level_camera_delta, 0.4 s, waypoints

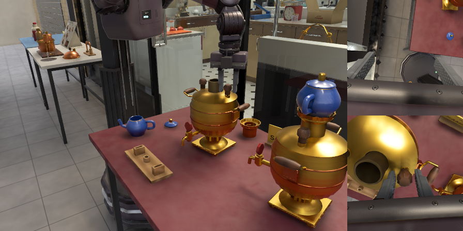R 169 297 887, 0 100 -1, 92 -1 -39, 34. L 199 77 1486, 14 90 -41, -82 -12 -56, 110. Base. Camera 540, -2 40 92, 100 4 0

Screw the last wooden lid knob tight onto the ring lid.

R500500500500500500466 L500500500500500500500 B500500500
